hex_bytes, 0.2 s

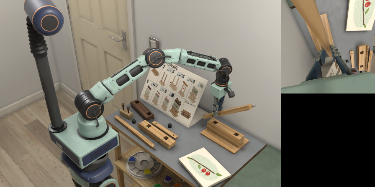R 358 1158 1424, -2 100 3, -74 0 -67, 22. Base. Camera 1350, -2 58 81, 100 4 0

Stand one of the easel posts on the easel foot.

8BB76D76380D9BF7FEFF8800800800
